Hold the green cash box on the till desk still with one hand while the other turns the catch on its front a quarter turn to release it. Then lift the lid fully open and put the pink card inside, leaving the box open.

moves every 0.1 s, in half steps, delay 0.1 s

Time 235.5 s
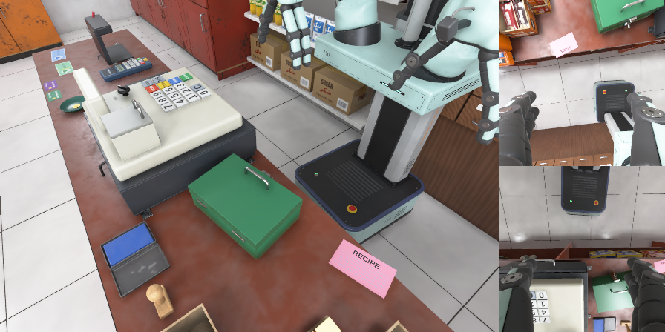C546 R516585435500600500550500413152t500408677i515590678m485590678e547488514 L580580357500600500450500587152t500592677i515409678m485409678e650482405

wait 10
R500506490497506499500t500504500i500497500m500497500 L491506497502500503500t500496500i500504500m500504500
R499512477496512501500t500507500i500493500m500493500 L477516494505498507500t500493500i500508500m500508500
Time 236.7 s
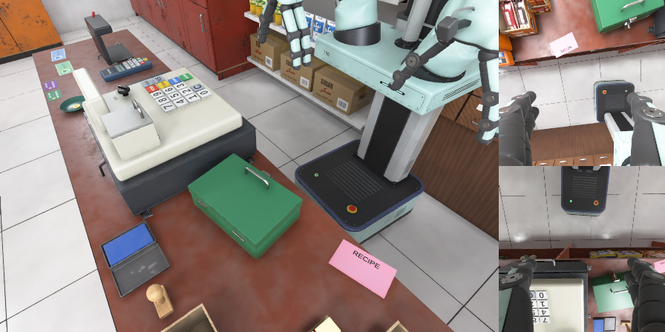C546 R516585435500600500550500413152t500408677i515590678m485590678e547488514 L580580357500600500450500587152t500592677i515409678m485409678e650482405

R497524456493522500500t500510500i500490500m500490500 L459532490510498510500t500490500i500510500m500510500
R495532440488530501500t500510500i500490500m500490500 L443542484513498515500t500490500i500510500m500510500
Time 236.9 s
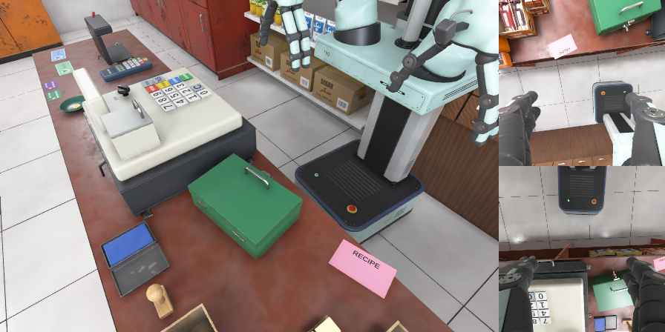C546 R516586433500600498546499411152t500412677i515587679m485587679e547489512 L578581357498600502450498586152t500588677i515414678m485414678e648483404

R496540430486536500500t500509500i500490500m500490500 L431550482515498519500t500491500i500510500m500510500
R496540427484538501500t500507499i500490499m500490499 L429552481515496521500t500493500i500510500m500510500
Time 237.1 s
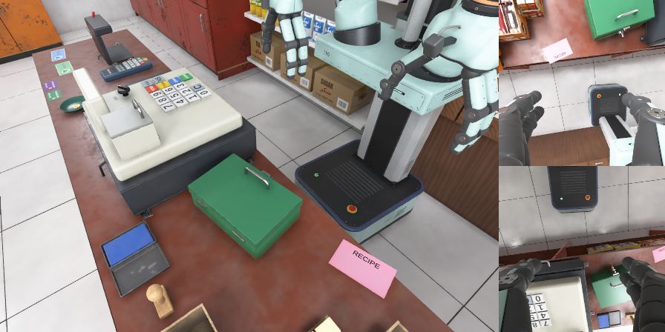C546 R515589427499600495536495407138t500419677i515580679m485580679e546491509 L572585355493600506449491586139t500581677i515421678m485421678e644484400

R498540426484538501500t500506499i500490499m500490499 L429552481516496523500t500494500i500511500m500511500
R498540426484538501500t500506500i500490500m500490500 L428552480516496523500t500494500i500511500m500511500
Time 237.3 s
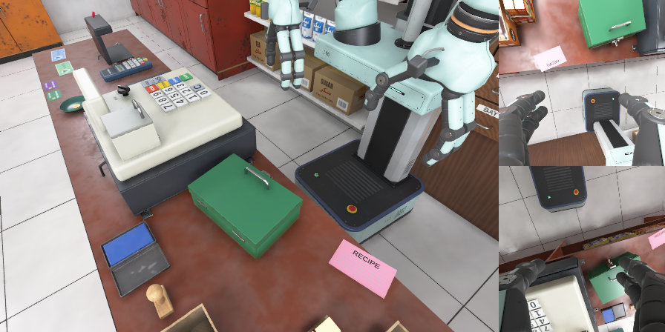C546 R515594417498599489520489403124t500425677i515571678m485571678e546494501 L562592353484598513449480584125t500575677i515428678m485428678e636489393

R497540425484540501500t500507500i500490500m500490500 L428552480516496523500t500493500i500511500m500511500
R495542426484540501500t500508500i500489500m500489500 L427554482515496521500t500493500i500511500m500511500
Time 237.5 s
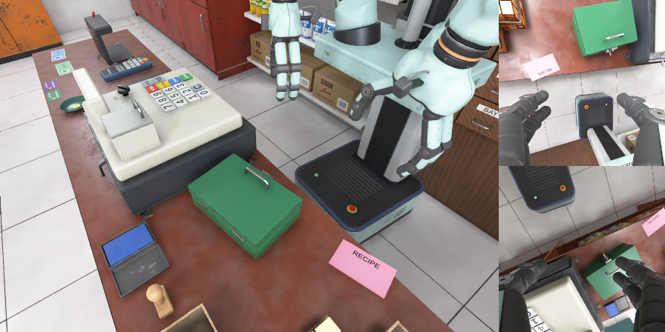C546 R514597411496599485510486402117t500428676i515567678m485567678e546496498 L557596352479596518450474582117t500573677i515434678m485434678e634491390

R495542426484538501500t500508500i500495500m500495500 L427554482515496521500t500492500i500511500m500511500
R498542426484538501500t500508500i500495500m500495500 L427554482515496521500t500492500i500511500m500511500
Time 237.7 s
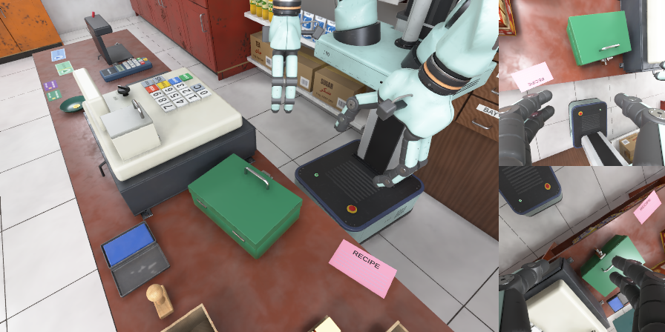C546 R514602403493598481495481402106t500432677i515561678m485561678e547499493 L549602350472593523451465580106t500568677i515440678m485440678e629496385

R498542426484538501500t500508500 L430558483515496521500t500491500i500512498m500512498
R495542426484536501500t500502500i500494500m500494500 L431560484515496521500t500491499i500510495m500510495
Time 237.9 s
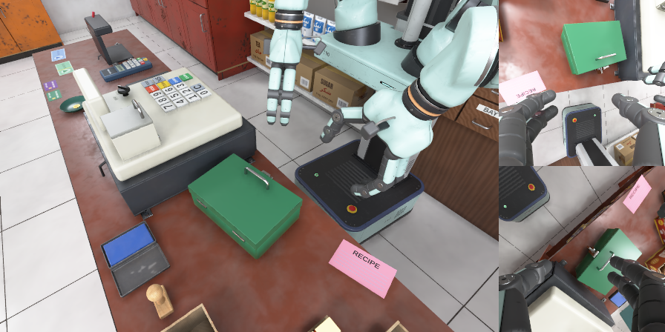C546 R513608393489597476478474406097t500438677i515558678m485558678e549504484 L539609348464588529453456576092t500562677i515448678m485448678e623505376

R493542427484536501500t500497500i500499500m500499500 L434562485515496521500t500491499i500505498m500505498
R492544428485536503500t500499500 L436564488514496520500t500491499i500502497m500502497
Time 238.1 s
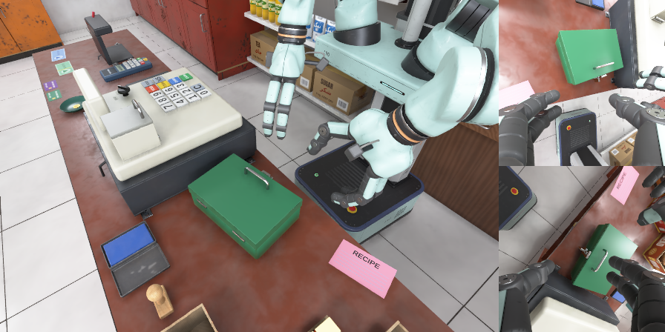C546 R513611387487596474469471409093t500441677i515556678m485556678e550506481 L534614347459585533455450574081t500558677i515454676m485454676e621509373

R491548431487534502500i500501500m500501500 L442570494509496516500t500491497
R491550434488528501500t500511500i500493500m500493500 L451574500506496513500t500495500
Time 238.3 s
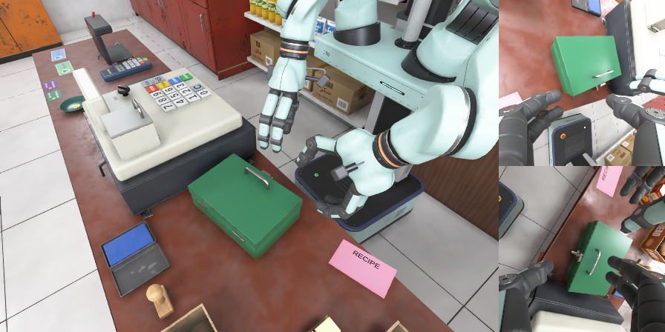C546 R511617378481594471455465417094t500438677i515555678m485555678e554514471 L525622345452579537458442570073t500551676i515456674m485456674e616521366

R483550446491518501500t500503500i500501500m500501500 L466574507504498509500t500495497e486562469
R478546462494510502500t500502500i500501500m500501500 L481568511e490550475
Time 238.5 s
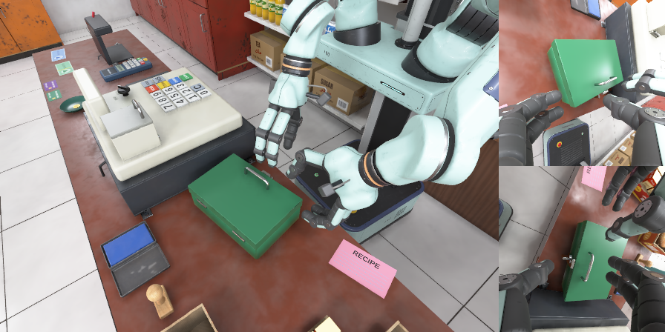C546 R510622371479593469448463423086t500444677i515552678m485552678e555521466 L520630346449577539460439568069t500548675i515457673m485457673e614528362

R483536475 L490548510t500498497e493532486
R489522488 L493528507e494518492
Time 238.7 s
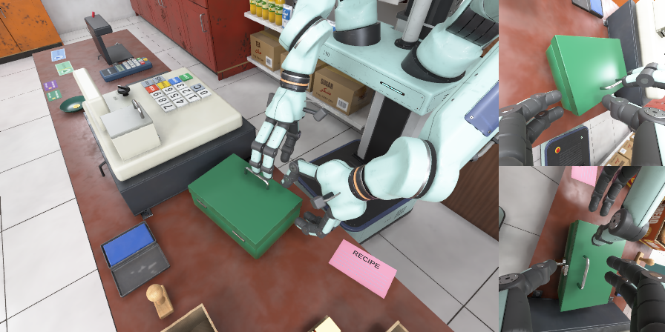C546 R508627367478592469446462425089t500443677i515554678m485554678e554525463 L519637347448576539461438568066t500545673i515456673m485456673e613531361

R495510496i500501500m500501500 L498512504
L501504502
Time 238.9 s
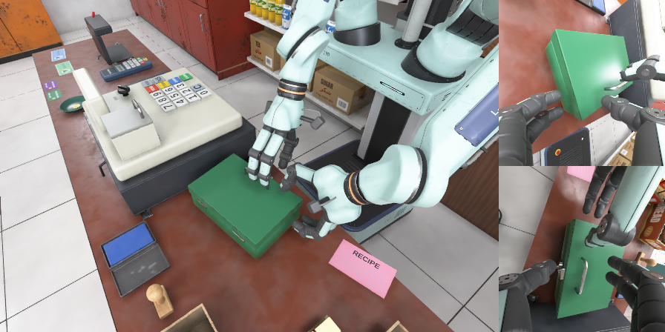C546 R507629367477592469446461425089t500443677i515555678m485555678e554526462 L518639347448576539461438568066t500545672i515456673m485456673e613532360

R500500500
hold
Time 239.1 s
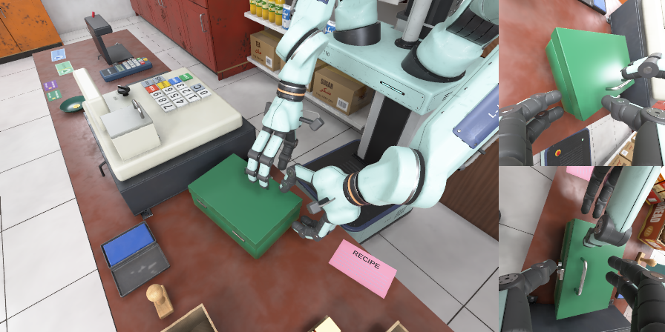C546 R507629366477592468446461425089t500443677i515555678m485555678e553526462 L518640347447576539461438568066t500545672i515456673m485456673e613532360

hold
R499502498502500499500 L495508506
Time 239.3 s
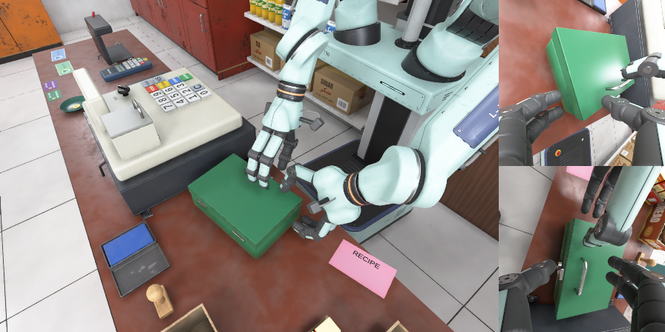C546 R506629366477592468446461426090t500443677i515555678m485555678e553526462 L518640347447576538461438568066t500545672i515456673m485456673e613532360

R497504495503500498500 L491518511
R492512491507500495500 L486524515
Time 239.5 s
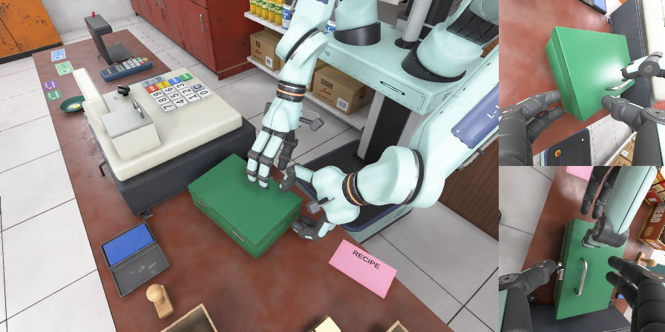C546 R506629366478593469446462425090t500443677i515555678m485555678e553528462 L517641349447576538461438568066t500545672i515456673m485456673e612533360

R488516486508500494500 L486522512
R489518484510500493500 L491520508
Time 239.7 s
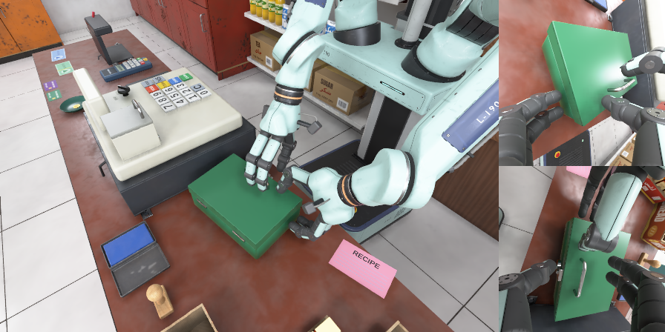C546 R505630365479594471445465424090t500443677i515555678m485555678e552530461 L516643350447576539461438568066t500545672i515456673m485456673e612534360

R489518484510500493500 L498518504
R488516486510498493500 L502520499
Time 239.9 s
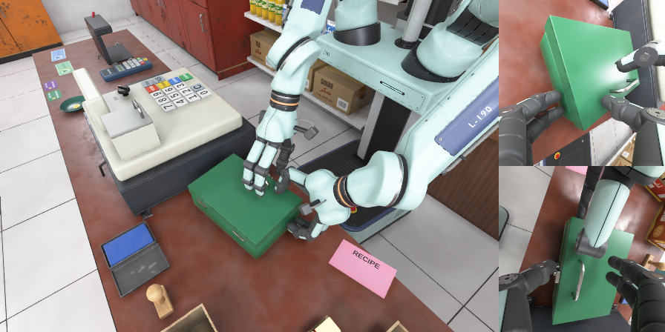C546 R504632363482595475444469423090t500443677i515555678m485555678e551536459 L515645350447576538461438568066t500545672i515456673m485456673e610536360

R490514490508498494500 L503524498
R493510493505500497500 L503526498
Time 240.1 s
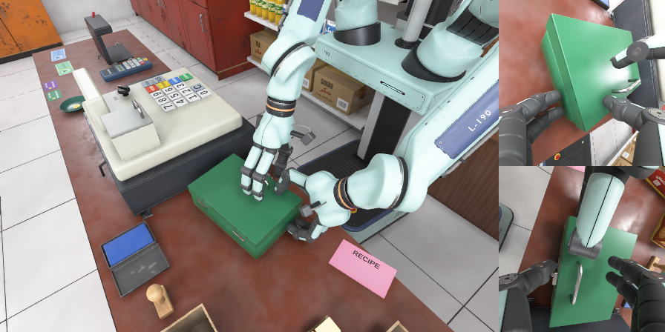C546 R503634362484596478444473422090t500443677i515555678m485555678e549543456 L516646350447575539461438568069t500548672i515456673m485456673e611537359

R495508493503500498500 L503526501t500495500
R488504501 L502524503502500499500t500492501
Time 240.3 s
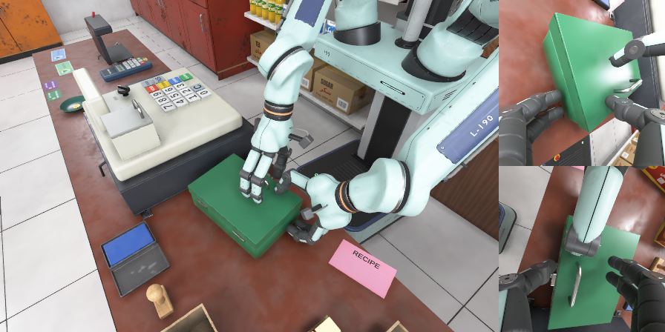C546 R503635361486597480444475421090t500443677i515555678m485555678e548550455 L516647349446574539462437567073t500552671i515456673m485456673e611539358

R481504511 L501524504504500502500t500490501
R475500517 L501524504502500503500t500488501
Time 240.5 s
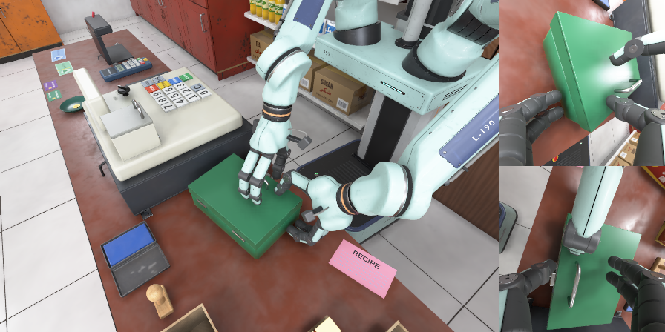C546 R502635362486597480444476421090t500443677i515555678m485555678e548551455 L516647349445573541462435566074t500552672i515456673m485456673e611539358

R476498519 L499522506501500502500t500486500
R476500521 L499522506t500485500
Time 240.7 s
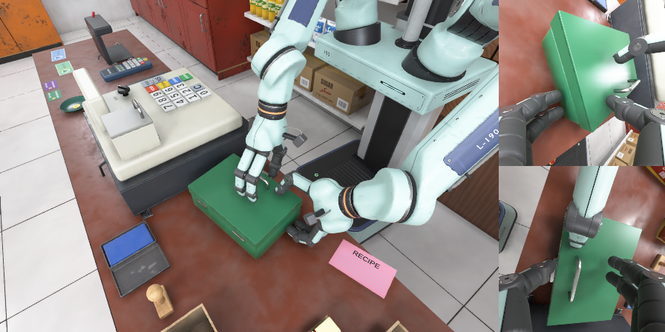C546 R499635364486597480443476421090t500443677i515555678m485555678e546548456 L516647350443570543464432564073t500552672i515456673m485456673e613542356

R475502520 Lt500484500
R476504519495500503500 Lt500483499
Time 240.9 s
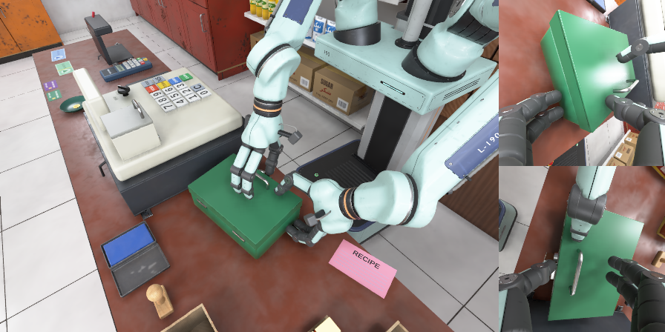C546 R497635367486597480443476421090t500443677i515555678m485555678e544546458 L516647350442569543465431563072t500551672i515456673m485456673e613543356

R479508519492500506500 Lt500483499
R485512520487500509500 Lt500482499
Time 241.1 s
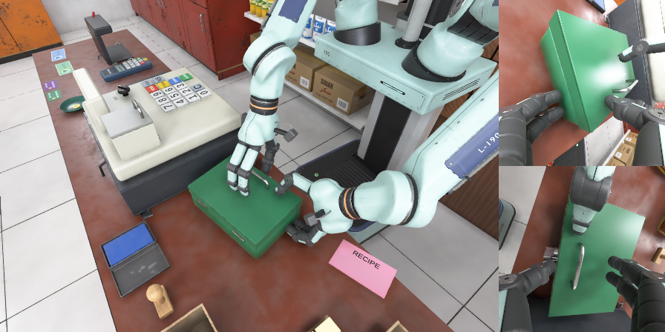C546 R495636369484596477444472422090t500442677i515555678m485555678e543542460 L516647350442569543465431563071t500550672i515456673m485456673e613543356

R486520519484500511500t500501500 Lt500482498
R488518518482500512500 Lt500481498
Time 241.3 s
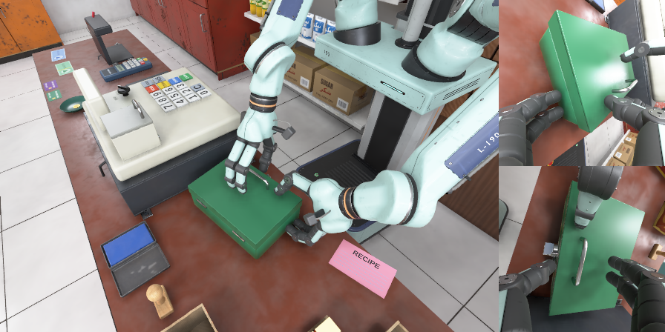C546 R493637371480594472445465424090t500443677i515555678m485555678e543536463 L516647350442569543465431563070t500549673i515456673m485456673e613543356

R488516518480498514500 L501524502t500481498
R489512520480498516500 Lt500480498
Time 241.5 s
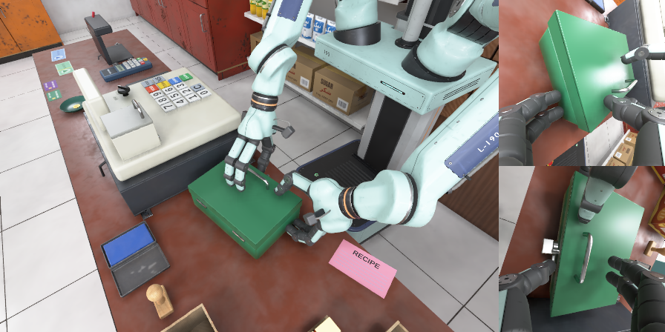C546 R492638372477592467446460426090t500443676i515555678m485555678e543533464 L515647350442569543465431563070t500549672i515456673m485456673e613543356

R489512520481500515500t500501500 Li500501500
R495510513480500514500 Lt500479497
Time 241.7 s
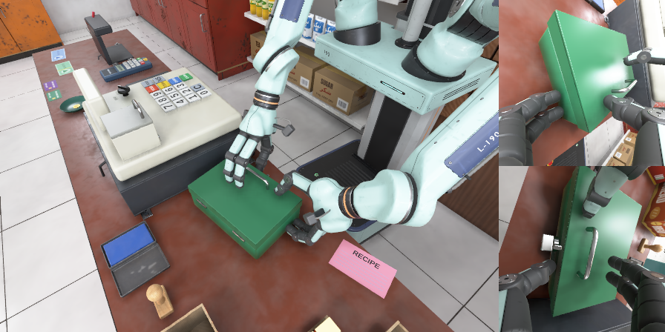C546 R492639375472588461449452429090t500443676i515555678m485555678e545528466 L515647350442569543465431563070t500548673i515455673m485456673e613542356

R498510508482500512500 Li500502500
R501506504484500511500 Lt500479497
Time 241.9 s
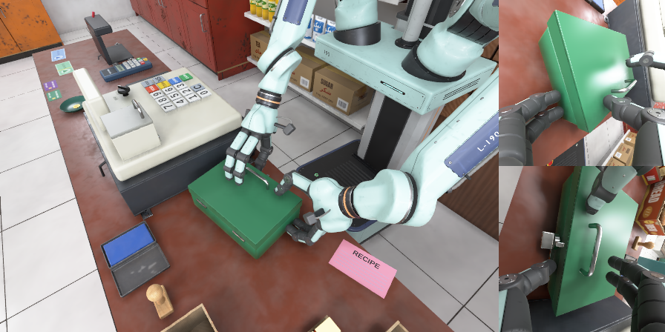C546 R491640376467582454452443433089t500444676i515555678m485555678e548525466 L515647350442569543465431563069t500547673i515455673m485456673e613542356

R501500502485500510500 Li500503500
R502488503488500511500 Lt500478496
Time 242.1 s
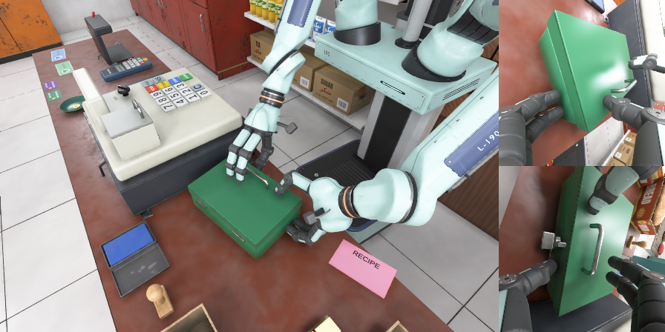C546 R492639377465580451453439436089t500444676i515555678m485555678e550524466 L515647350442569543465431563069t500547673i515455673m485456673e613542356

R507478503490500510500 L503524501i500504500
R515482497490500507500 L503512501485500486500
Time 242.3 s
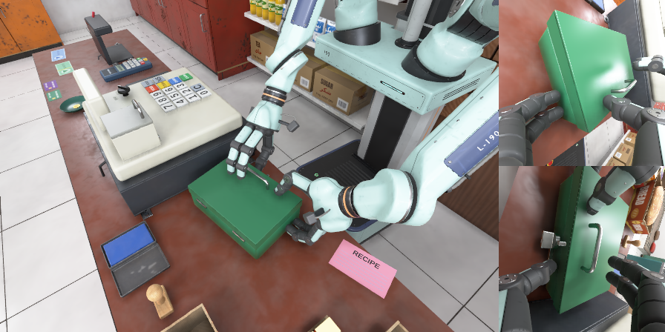C546 R493637378462575447456434439089t500444676i515555678m485555678e555521465 L515647350442569543465431563069t500547672i515455674m485456673e613542356

R518496495493500505500 L501498502477500477500t500478496i500505500
R518504495495500503500 L500486500475502474500t500478496
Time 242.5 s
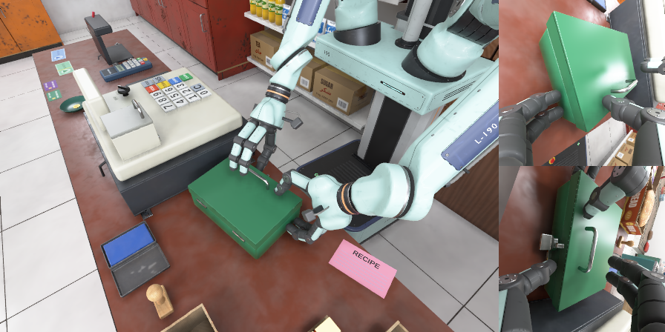C546 R494636377461574445457432440089t500444676i515555678m485555678e557520465 L515646350445573540462435566066t500545672i515456674m485456673e612540357

R518504495495500503500 L502476496477502477500
R515502494 L509468492482500481500t500486497
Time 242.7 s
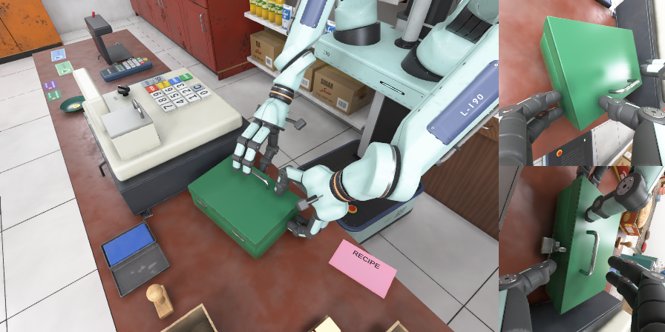C546 R496636377460572444457431442089t500444676i515555678m485555678e560521463 L515643351452580535457444571057t500536671i515458674m485456673e608533362

R515502497498500504500 L510464490486500487500t500494498i500499500
L505474494t500511502i500498500
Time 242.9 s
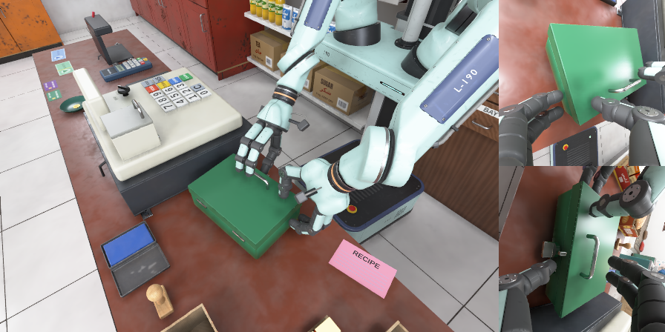C546 R498636376459571443458430442089t500444676i515555678m485555678e564521462 L517639349457585529454451574046t500526669i515459674m485456673e605525368

R504502499 L503490498t500517503
Lt500516503
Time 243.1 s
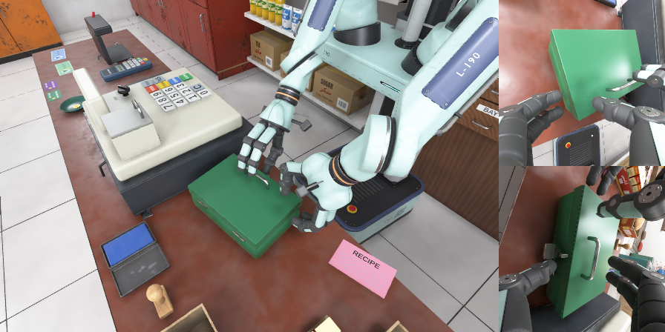C546 R498636376458571443459429443089t500444676i515555678m485555678e565521461 L517638349457586528454452575052t500532670i515458674m485456673e605524368

Li500499500
hold
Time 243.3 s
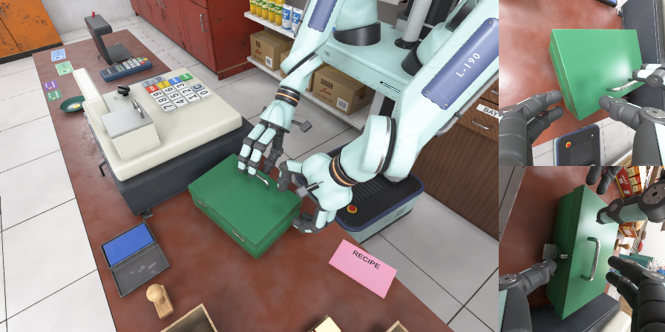C546 R498637376458571443459429442089t500444676i515555678m485555678e565521461 L517638349457586528454452575063t500542672i515457674m485456673e605524368

Lt500502500
R502502499 L502500496
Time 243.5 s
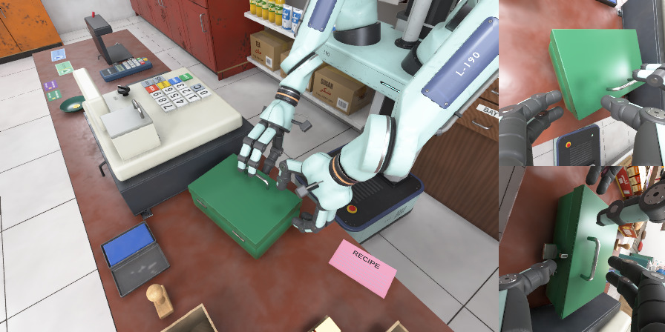C546 R498637376458571443459429443089t500444676i515555678m485555678e565521461 L517638349457586528454452575065t500544672i515457674m485456673e605524368

R513504486 L513496486496496498500
R522508475 L527494472492492496500
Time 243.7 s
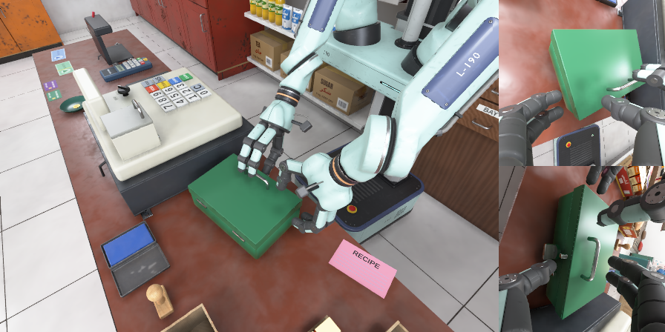C546 R499637375458571443459429443089t500444676i515555678m485555678e566522461 L518638348458586527453453575066t500545672i515457674m485456673e606523369

R517506476 L536490461488490496500
R505504482 L541490454488490496500
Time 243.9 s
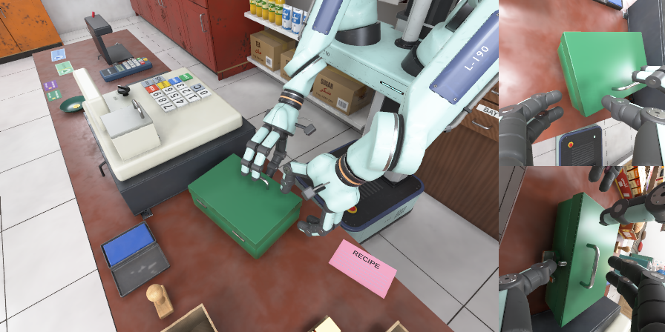C546 R501638372458571443459429442089t500444676i515555678m485555678e568523459 L522637343458588522449457575066t500545672i515457674m485456673e607521369

R496498491 L541490454488490496500
R498496497 L538492459488492496500
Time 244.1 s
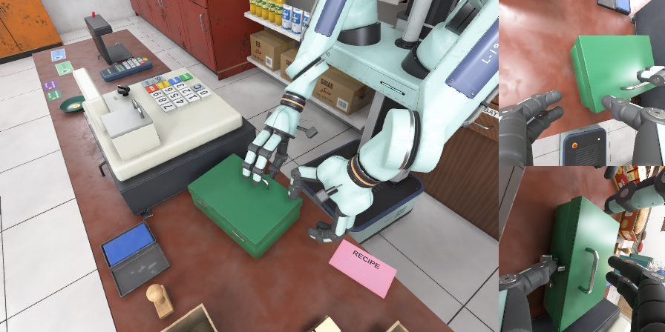C546 R501638371458571443459429442090t500443676i515555678m485555678e568524459 L526636338458589517446461575066t500545672i515457674m485456673e610518370

R499494498 L532494466491494497500
R499492498t500501500 L523498474493496497500
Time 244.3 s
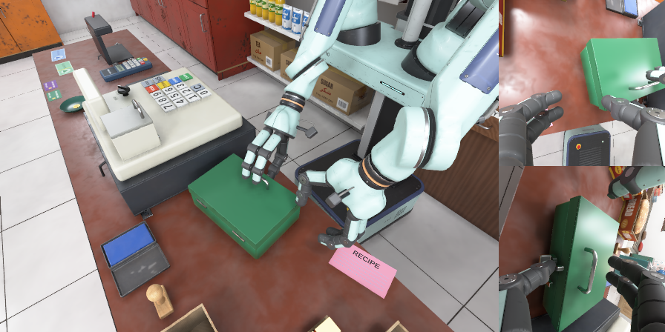C546 R501637371458571443459429442091t500442676i515555678m485555678e568524459 L529635335459590513445464575066t500545672i515457674m485456673e611517370

R499488498 L514504485
R499480498 L505508494
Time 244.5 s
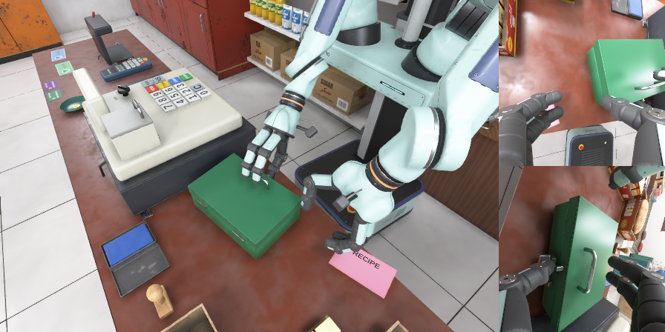C546 R501636371458571443459429443092t500441676i515555678m485555678e568523459 L531635332459591511443466575066t500545672i515457674m485456673e612517371

R496472498 L503512498
R495466496t500503500 L502516499
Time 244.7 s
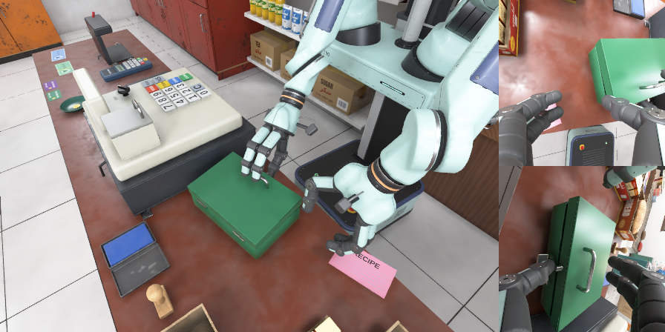C546 R501634371458571443459429443092t500441676i515555678m485555678e568522460 L532636332459591511443466575066t500545672i515457674m485456673e612517370

R493458493 L500518500
R490450490t500504500 L497518502
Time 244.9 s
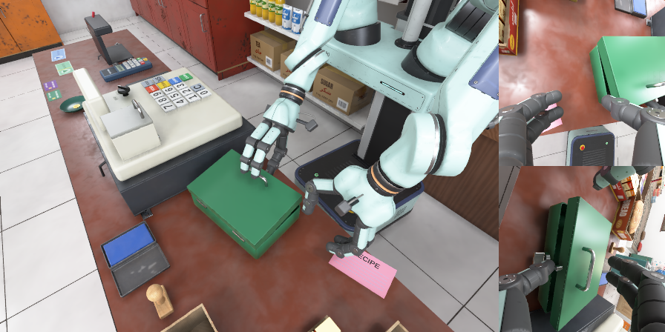C546 R500631370458571443459429442092t500441676i515555678m485555678e567520461 L532638332459591511443466575066t500545672i515457674m485456673e612518370

R486444487 L495518506
R484438484t500505501 L493518507
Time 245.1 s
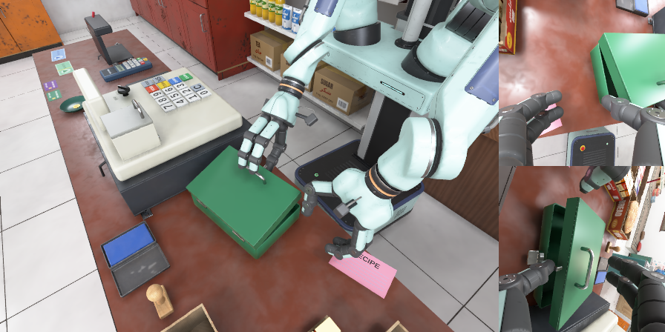C546 R499624369458571443459429442091t500442676i515555678m485555678e566517464 L531640332459591511443466575066t500545672i515457674m485456673e611519369

R479436480 L490516510
R476436475 L487516514
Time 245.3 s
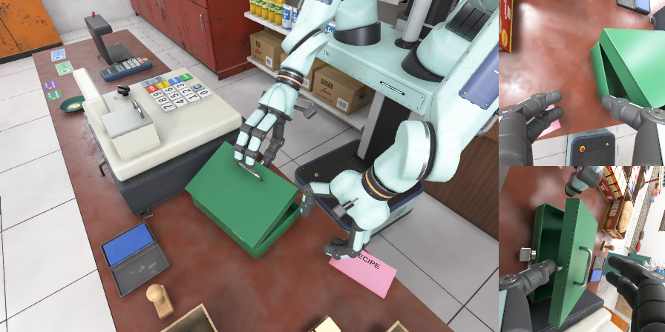C546 R497617367458571443459429442090t500443677i515555678m485555678e565515466 L530642333459591511443466575066t500545672i515457674m485456673e610520369

R470438470t500503500 L484518519
R466438465 L480518521
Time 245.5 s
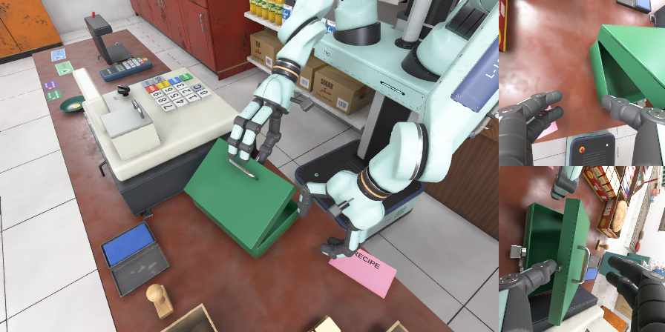C546 R494611364458571443459429442089t500444677i515555678m485555678e562514468 L529644335459591511443466575066t500545672i515457674m485456673e608521369

R462444463 L479516519
R461450461 L483516517
